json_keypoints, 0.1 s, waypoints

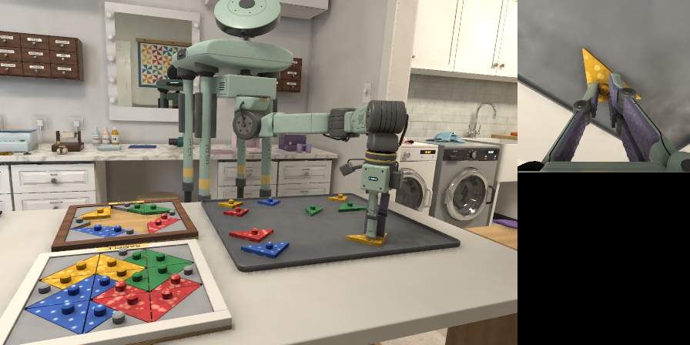R 861 -14 36, 0 1 -100, -46 89 0, 13. Base. Camera 1373 -589 293, -86 47 -19, 47 88 4
{"arm": {"points": [861.5, -15.0, 155.6, 869.0, -28.8, 35.6, 853.9, 0.1, 35.7]}, "base": [0.0, 0.0, 0.000]}

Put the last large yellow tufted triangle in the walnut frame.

{"arm": {"points": [861.5, -15.0, 168.6, 866.1, -23.2, 48.6, 856.8, -5.5, 48.7]}, "base": [-0.4, -0.1, 0.000]}
